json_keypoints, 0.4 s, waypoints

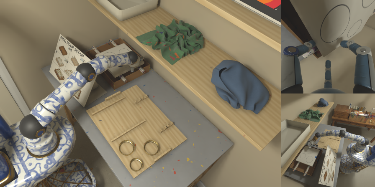R 808 210 126, 48 46 -75, 54 52 67, 75, tips 0 -46 147, 39 23 146, -39 23 146. Base. Camera 67 -652 1185, 44 45 -78, 78 -63 8
{"arm": {"points": [750.0, 155.0, 215.9, 782.3, 185.2, 94.6, 833.5, 234.8, 158.0], "thumb": [0.0, -46.3, 146.9], "index": [39.5, 22.7, 146.3], "middle": [-39.2, 22.7, 146.5]}, "base": [0.0, 0.0, 0.000]}

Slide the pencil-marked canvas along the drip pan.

{"arm": {"points": [739.1, 152.7, 214.7, 771.1, 182.6, 93.0, 822.8, 232.7, 157.2], "thumb": [0.0, -46.1, 147.0], "index": [39.7, 22.8, 146.3], "middle": [-40.2, 23.5, 146.3]}, "base": [0.4, 0.1, 0.000]}
